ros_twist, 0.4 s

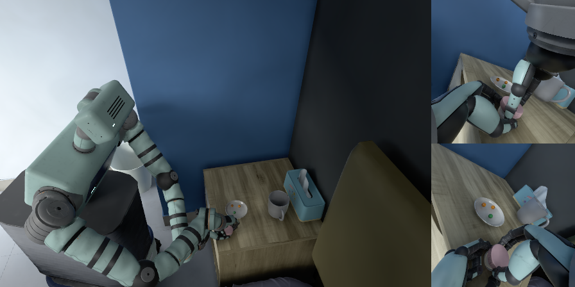R 627 50 510, 0 1 -100, 75 66 1, 31, tips 6 17 103, 20 61 105, 6 61 105. L 623 47 494, 94 17 -29, 17 -98 0, 16, tips 13 -21 104, 13 -61 105, 5 -38 53. Base. Camera 719 -598 1546, -15 74 -65, 98 17 -3

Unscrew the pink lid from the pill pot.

right_twist: {linear: {x: -0.004, y: 0.003, z: 0.004}, angular: {x: -0.01, y: 0.00, z: 0.09}}
right_gripper: {position: 0.015}
right_thumb: {thumb_x: 0.004, thumb_y: -0.027, thumb_z: 0.018}
right_index: {index_x: 0.001, index_y: 0.018, index_z: 0.007}
right_middle: {middle_x: 0.004, middle_y: 0.013, middle_z: 0.006}
left_twist: {linear: {x: 0.000, y: 0.000, z: 0.000}, angular: {x: 0.00, y: 0.00, z: 0.00}}
left_gripper: {position: 0.001}
left_thumb: {thumb_x: -0.003, thumb_y: 0.022, thumb_z: 0.020}
left_index: {index_x: -0.005, index_y: -0.022, index_z: 0.020}
left_middle: {middle_x: 0.000, middle_y: 0.000, middle_z: 0.000}
cmd_vel: {linear: {x: 0.000, y: 0.000}, angular: {z: 0.000}}
